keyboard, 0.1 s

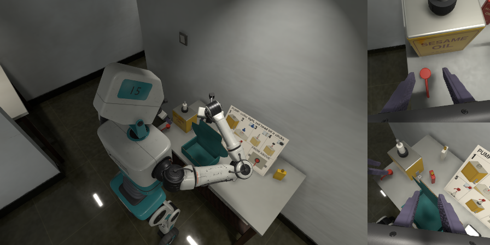R 135 895 784, -1 86 50, 98 10 -15, 42. L -124 1138 992, 31 91 28, 67 0 -74, 64. Base. Camera 1252, 0 76 65, 100 0 0

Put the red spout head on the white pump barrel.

L> a6 f12 i1 l1
